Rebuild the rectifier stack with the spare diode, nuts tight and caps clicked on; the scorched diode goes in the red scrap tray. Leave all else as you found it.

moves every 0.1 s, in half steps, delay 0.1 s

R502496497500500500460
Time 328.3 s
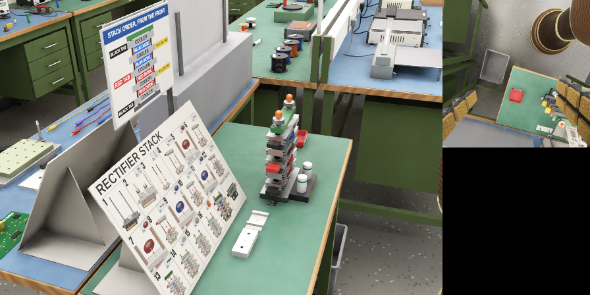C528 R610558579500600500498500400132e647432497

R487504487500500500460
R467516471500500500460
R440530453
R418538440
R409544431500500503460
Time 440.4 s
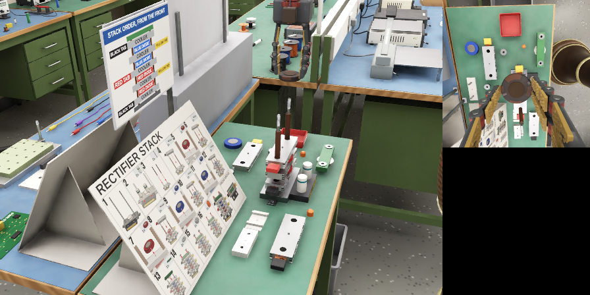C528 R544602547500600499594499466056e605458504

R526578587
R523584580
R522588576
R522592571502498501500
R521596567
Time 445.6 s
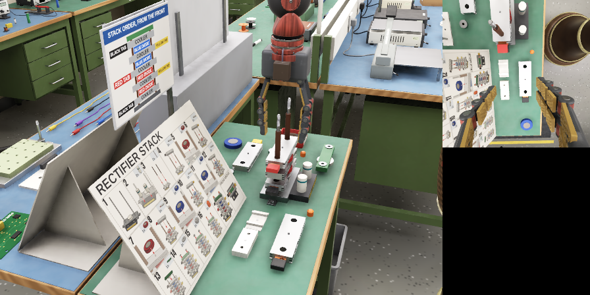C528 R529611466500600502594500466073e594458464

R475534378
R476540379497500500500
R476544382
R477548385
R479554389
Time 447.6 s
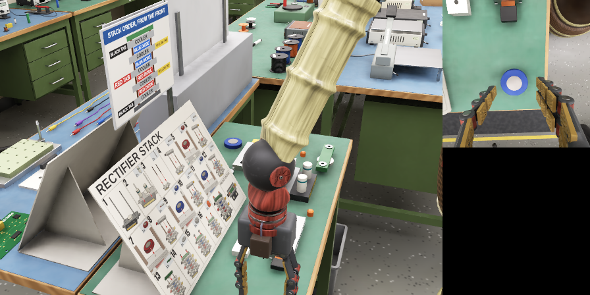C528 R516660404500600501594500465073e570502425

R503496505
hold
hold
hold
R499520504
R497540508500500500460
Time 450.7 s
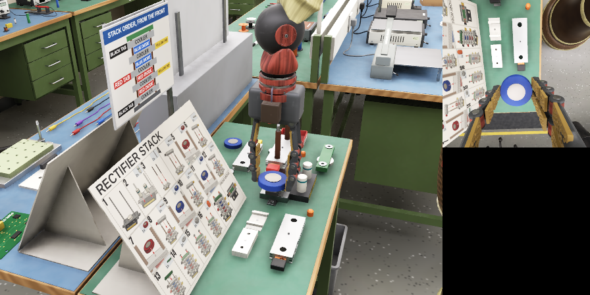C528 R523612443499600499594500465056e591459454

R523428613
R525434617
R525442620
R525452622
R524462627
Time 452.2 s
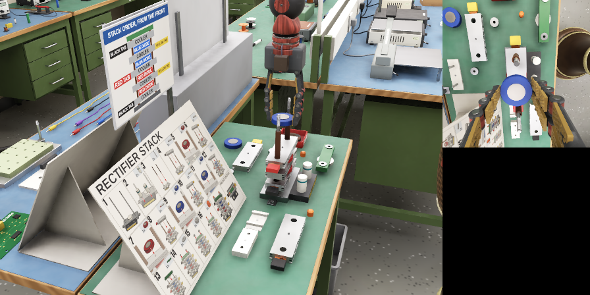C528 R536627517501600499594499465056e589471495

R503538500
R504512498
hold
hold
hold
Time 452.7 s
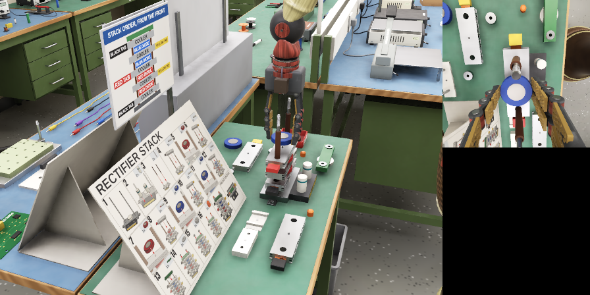C528 R536635517500600500594500465056e587475496

hold
R501496496
R502496494
hold
hold
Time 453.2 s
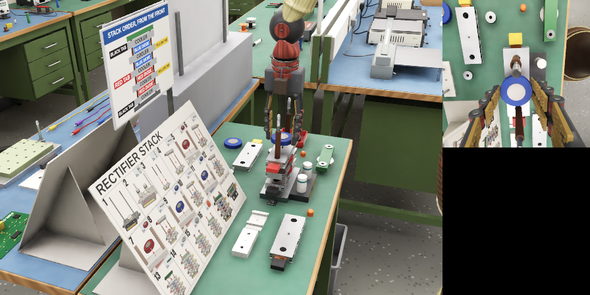C528 R536635517500600500594500465056e587475495

hold
R504508498
R504522498
R504524498
R501514498
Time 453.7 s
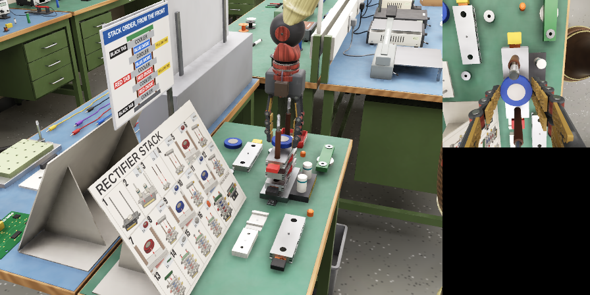C528 R537639517501600500594499465056e585478496

R501504498
hold
hold
R502502497501500498517
hold
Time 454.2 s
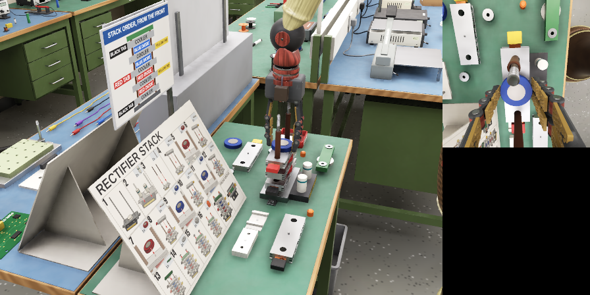C528 R537640517500600500594500465056e584478496

hold
hold
hold
hold
hold
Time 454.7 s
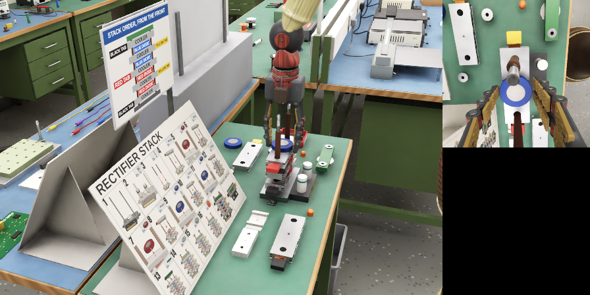C528 R537641517501600500594499465069e584479496

hold
R503478500
R503448500
R500414500500500500491
R501386498
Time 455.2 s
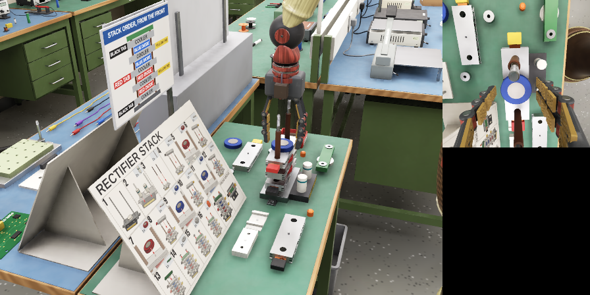C528 R536634517501600500594500465073e588472494

R495374509
R486376527
R476404550
R460444573498498499500
R450496588
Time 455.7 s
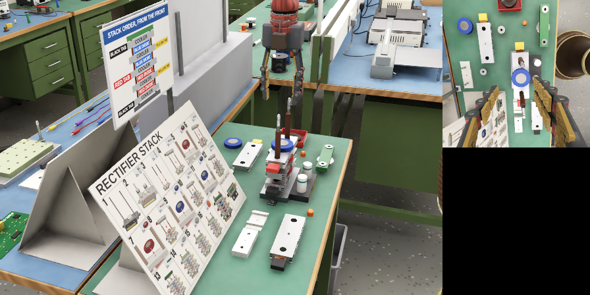C528 R532605524500600500594500465064e597460494

R448544594500500500500
R456578585
R463596573
R472608557
R480616545
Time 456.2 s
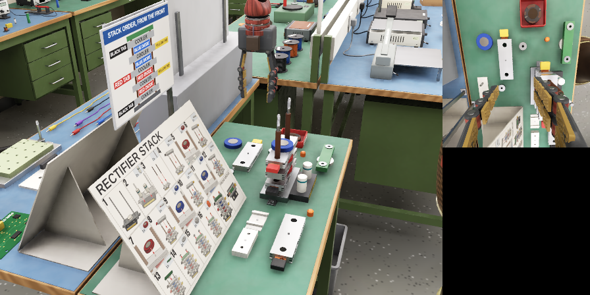C528 R519622547501600499594498466064e584482509

R485622532
R488626521
R494618511
R499598504
R501564498
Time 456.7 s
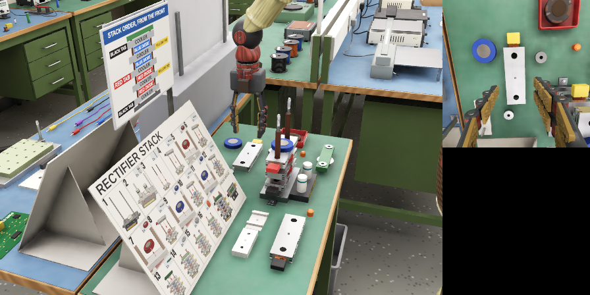C528 R516654554501600499594498466064e576508517

R502528497
R502502497
hold
hold
hold
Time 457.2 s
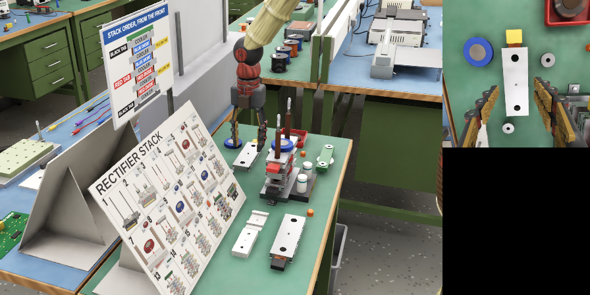C528 R516660554500600500594500466064e575510517

R501520498
R501540498500500500460
R501544498500500500460
R500530500502500501460
R502512497
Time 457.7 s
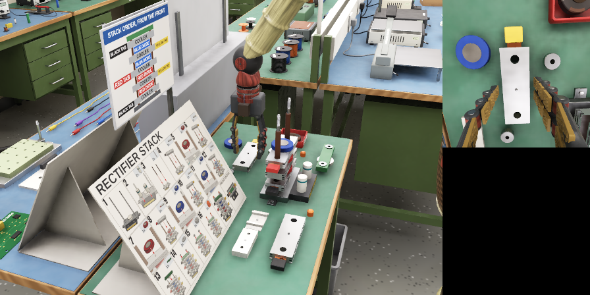C528 R516668554501600500594499466064e574518518

hold
R502494497500500500460
R501496498500500500460
R501496498500500500490
R501496498500500500490
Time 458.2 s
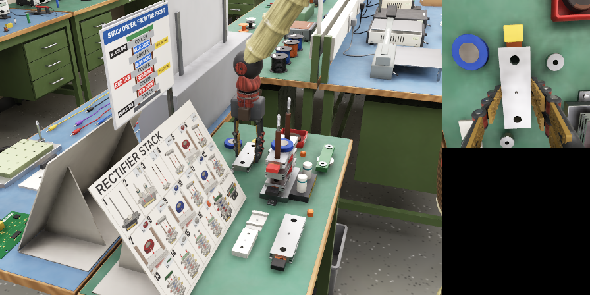C528 R516669554500600500594500466049e574518518

R503496500500500500490
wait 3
R502496497
hold
hold
R501466498
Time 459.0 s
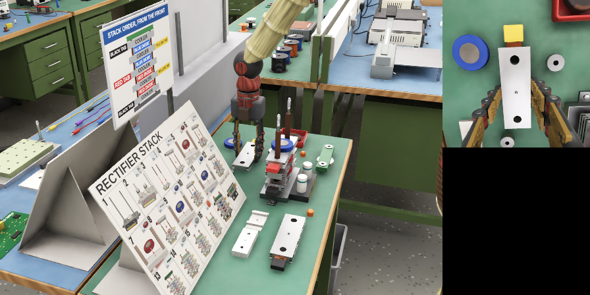C528 R516669554500600500594500466049e574518518

R502430497
R501390496
R507370491
R508362486
R512364479
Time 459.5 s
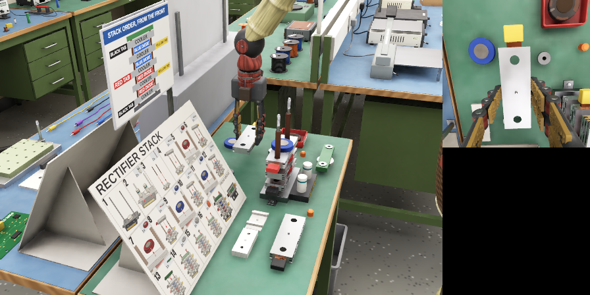C528 R517647553500600501594501466049e579496514

R516368470
R521372461
R528380446
R536388432
R547406415
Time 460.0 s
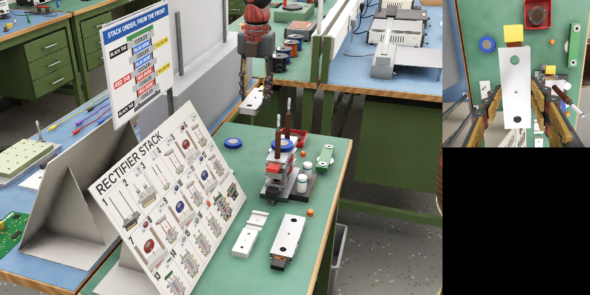C528 R522615543500600501594501466049e591469502

R553428404
R555462398
R551488407
R535510436
R518520468
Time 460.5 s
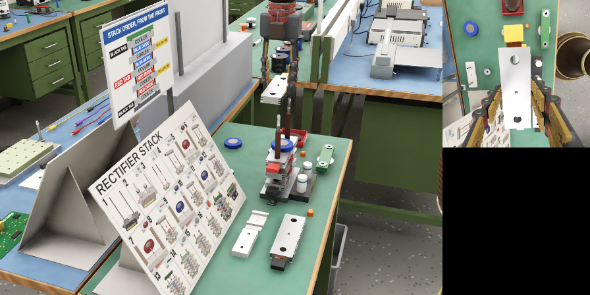C528 R535603519500600501594500466049e601456489

R507516488
hold
hold
hold
hold
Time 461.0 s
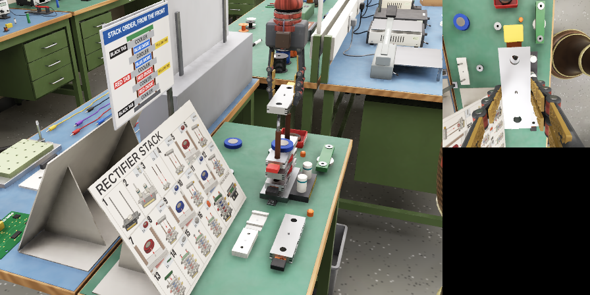C528 R536607517501600500594500466049e600457489

hold
hold
R501494498
hold
hold
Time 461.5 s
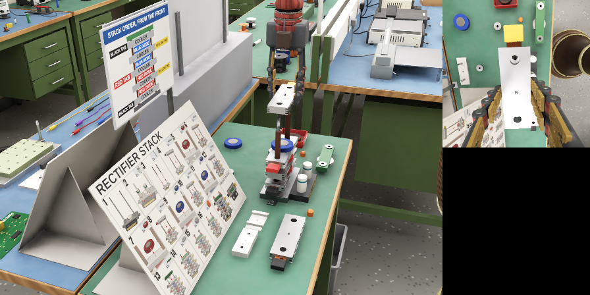C528 R536606517500600500594500466049e600457489

hold
R504506498500502500500
R505518497
R502524497
R501524498
R501536498
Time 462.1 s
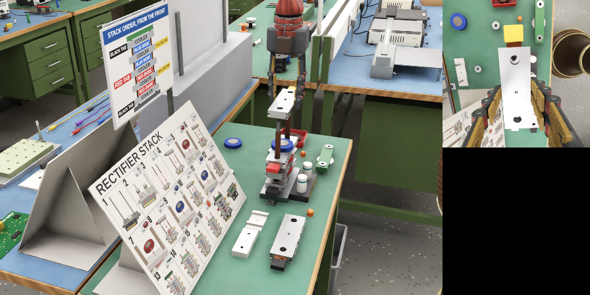C528 R537611516501600500594499465049e597460490

R503552500
R504564498
R502566497
R501562498
R502554497
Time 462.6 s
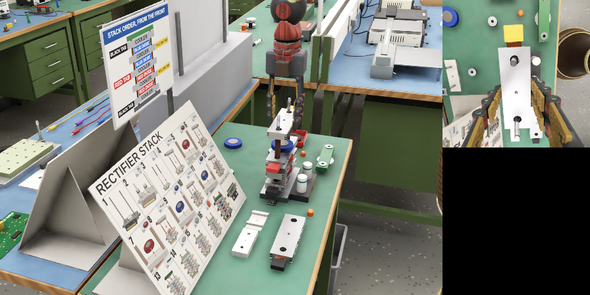C528 R537628516501600500594499465049e589471494

R504538498
R503522500
R501506498
hold
hold
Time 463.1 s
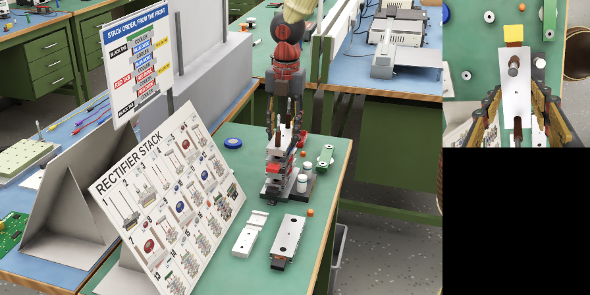C528 R537636517500600500594500465049e586475495

R502502497500500500515
hold
hold
hold
hold
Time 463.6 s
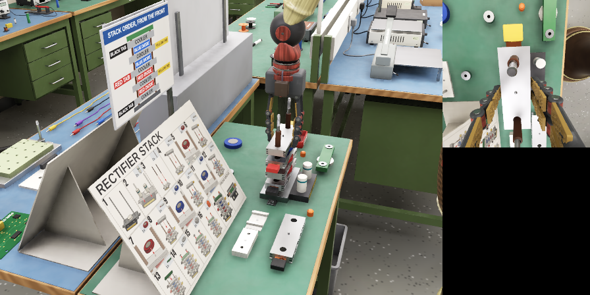C528 R537636516501600500594500465060e586476495

R504494498
R504478498
R504452498
R502418501500500500509
R499390504
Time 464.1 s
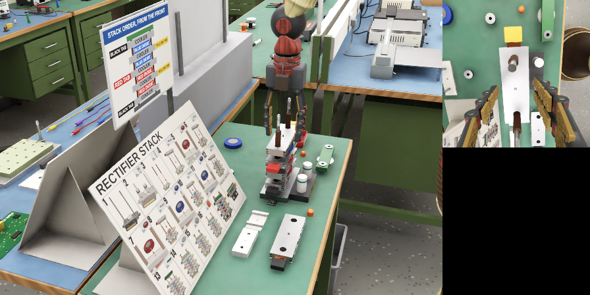C528 R537630516500600500594500465064e588473494

R491382518
R481390536
R469420562
R454458586
R450502601
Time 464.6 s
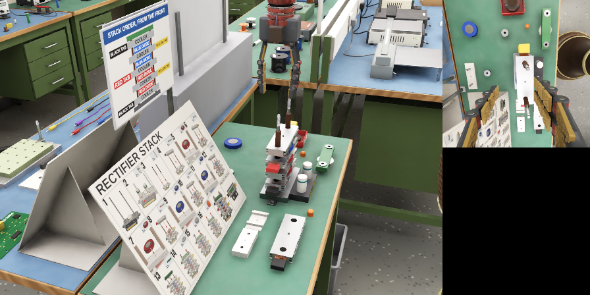C528 R530604529500600500594500465064e597460495

R448534604
R452556599
R455568592
R460578583
R461584579
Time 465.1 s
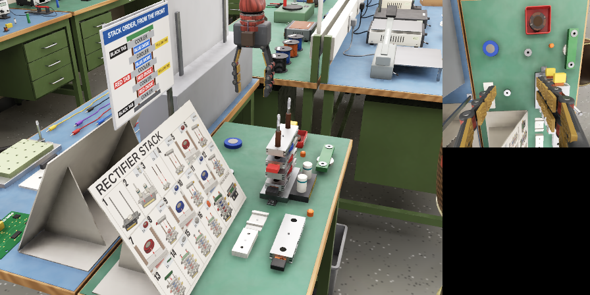C528 R516619555502600499594498465073e585482512

R464592574
R465598569
R470604560
R473608553
R482602539
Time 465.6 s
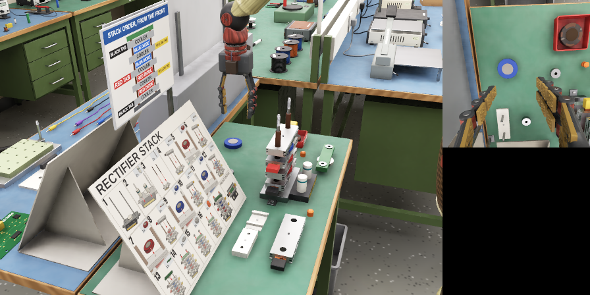C528 R508643572502600499594498465073e577507522

R491588521
R497560508
R501526498
hold
hold
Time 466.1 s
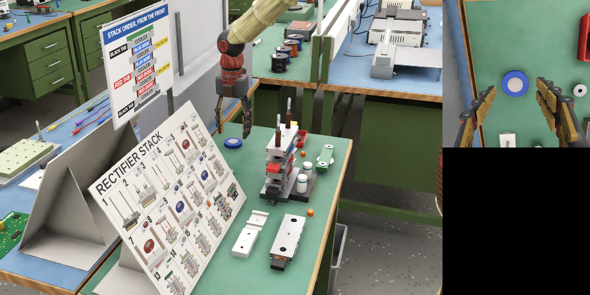C528 R505660576501600500594499465073e575528526

hold
hold
R500520500
R500540500500500500460
R502546497500500500460
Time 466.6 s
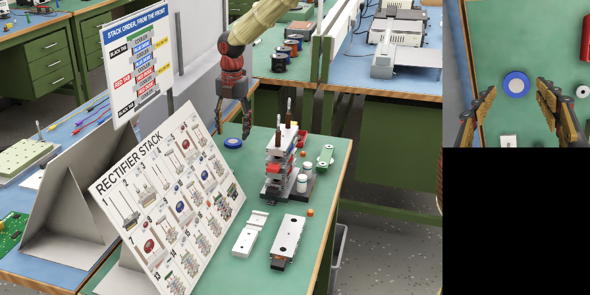C528 R505665576501600500594499465073e574533526

R501530498500500503460
R502512497
R505500497500500500460
R502494497502500501460
R502494497502500501490
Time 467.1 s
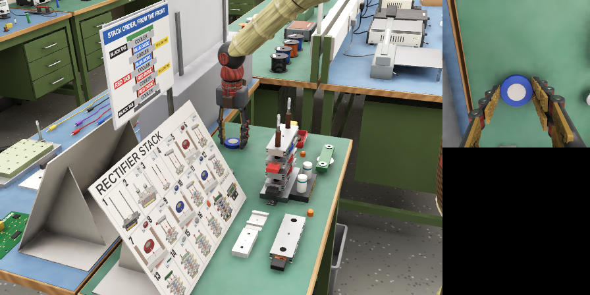C528 R505670576500600500594500465056e574537526

R501494498500500500490
R501494498500500500490
hold
hold
hold
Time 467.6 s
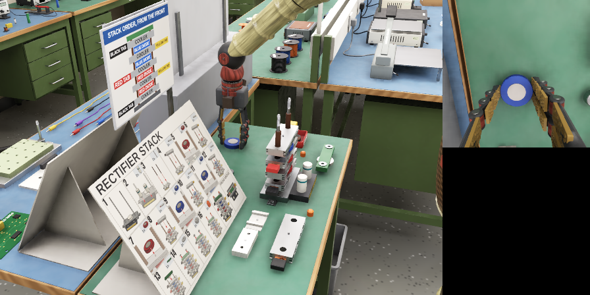C528 R505670576500600500594500465056e574537526

hold
R504492498
hold
hold
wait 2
R504464495
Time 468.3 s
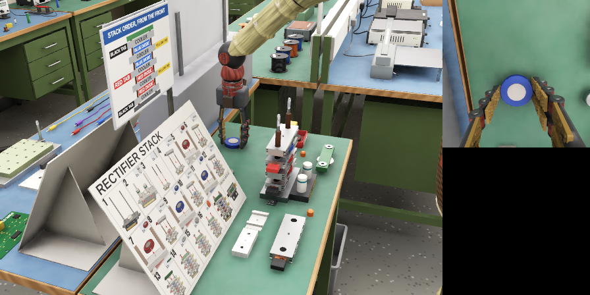C528 R505669576500600500594500465056e574536526

R506430489
R511394480
R521380463
R527374450
R531380438
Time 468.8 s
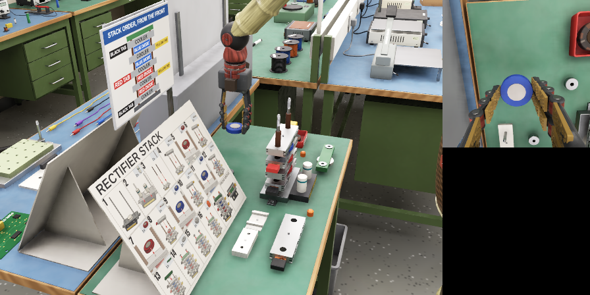C528 R508648571499600501594501465056e577508522

R535388431
R538394426
R543400420
R546404414
R549410409
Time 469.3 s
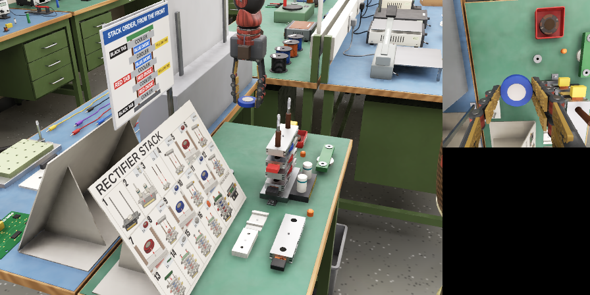C528 R518621553499600501594501465056e587477508

R552420403
R552432399
R555448395
R553480401
R544516415
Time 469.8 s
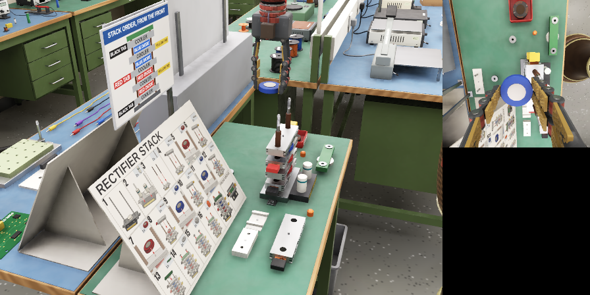C528 R531604527499600501594501465056e599458492

R529562444
R515594471
R506596489
R502572497
R504536498
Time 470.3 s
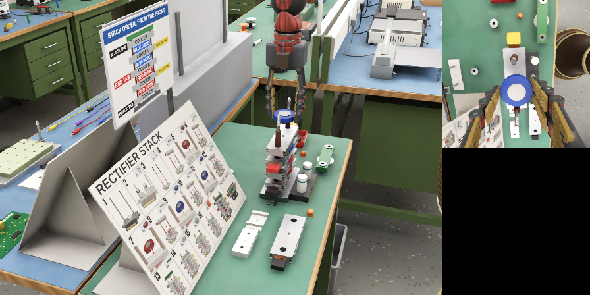C528 R536623517501600500594499465056e592468493

hold
R504492498
hold
hold
hold
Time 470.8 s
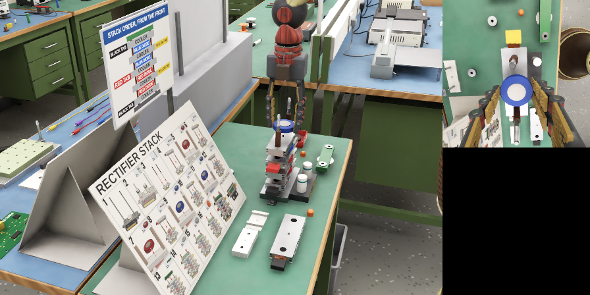C528 R537626517500600500594500465056e591469493

R500498500
R500498500
R500498500
hold
hold
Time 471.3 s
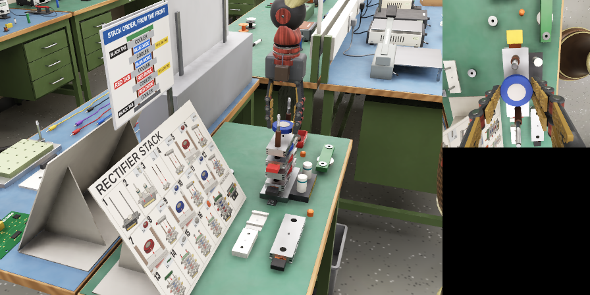C528 R536627517500600500594500465056e591470493

hold
R502508497
R504520495
R504524495
R501516498
R504506498
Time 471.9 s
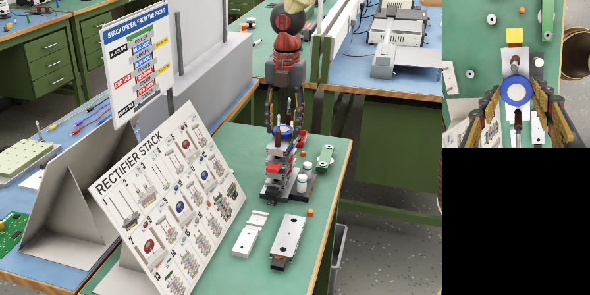C528 R536631517500600500594500465056e588473494

hold
hold
R504500498500500500517
hold
hold
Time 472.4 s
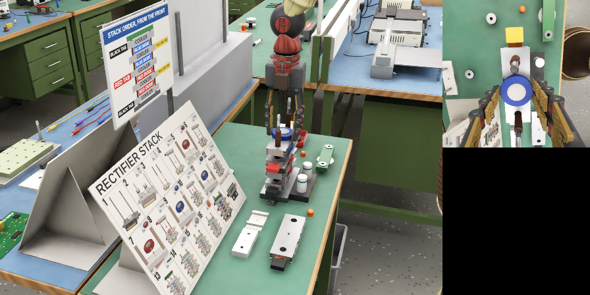C528 R536632517500600500594500465056e589473494

hold
R501496498
hold
R501492498
R502466497
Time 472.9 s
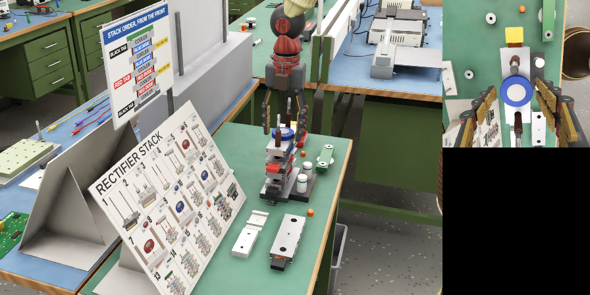C528 R536632517500600500594500465073e589473494

R502436494500498500491
R502406481
R502392458
R498404425
R498434396
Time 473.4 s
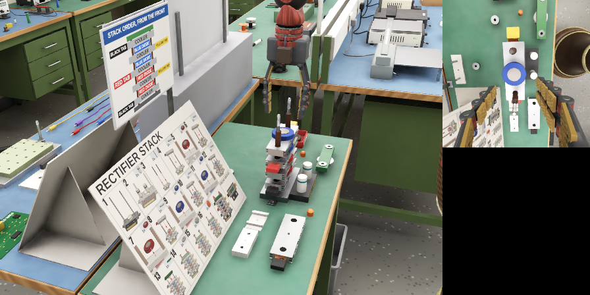C528 R536610509499600500594501466072e599458485

R495474381
R494506375
R496538379
R497558388
R499580402
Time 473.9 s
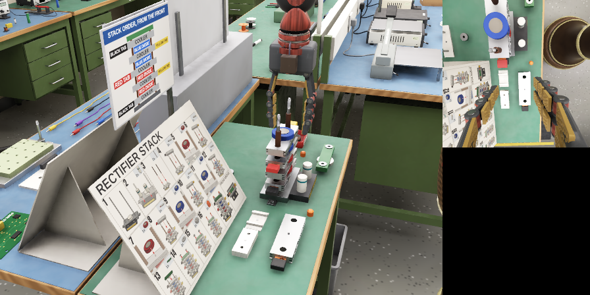C528 R535613477500600501594500466064e596458470

R500594416
R501606432
R499614446
R500620462
R503620474
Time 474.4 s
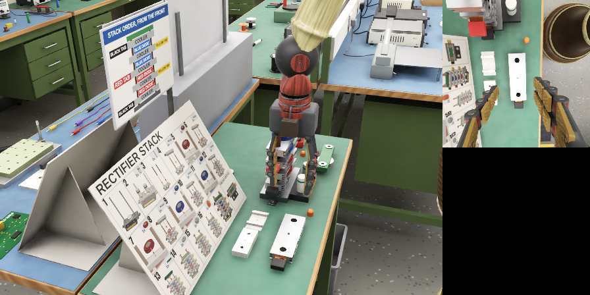C528 R534642460501600501594499466064e580478461

R504604485
R504580495
R503544500
hold
hold
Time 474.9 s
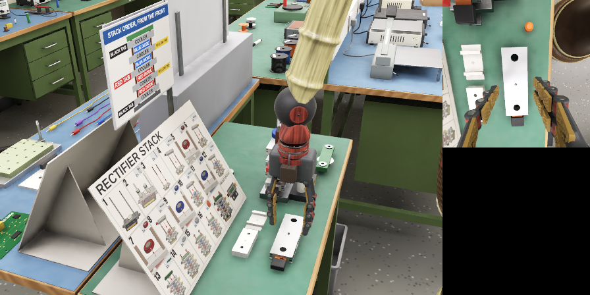C528 R535660458501600500594500466064e573492459

hold
hold
hold
R500498503
R502498504
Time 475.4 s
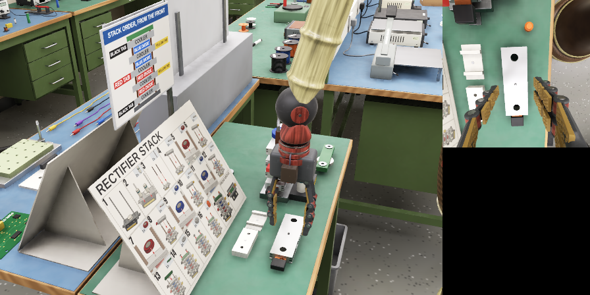C528 R535660458500600500594500466064e573492459

hold
hold
hold
R502518501
R502540501500500500460
R503544502500500500460
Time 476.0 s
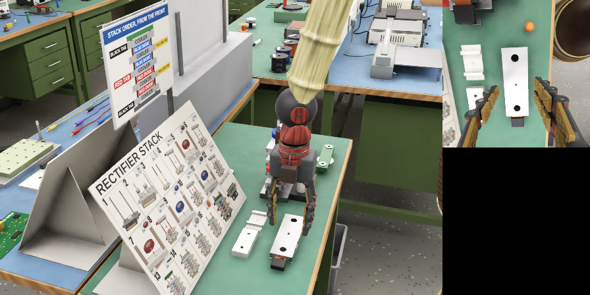C528 R535663458500600500594500466064e571496459

R500528503500500500460
R503512502
R503502502500500500460
R503496502499500502460
R502496501500500500490
